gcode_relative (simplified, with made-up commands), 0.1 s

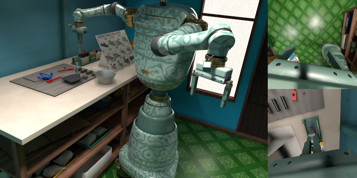R 163 -734 183, -2 0 -100, 34 -94 -1, 9. L 410 554 269, 0 0 -100, 0 -100 0, 110. Base. Camera 1126 918 603, -64 -66 -39, -74 67 7

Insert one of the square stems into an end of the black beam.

T1 G91 G1 X-1.1 Y0.8 Z-2.0 A-0.1 B-0.4 C0.0 S0.0
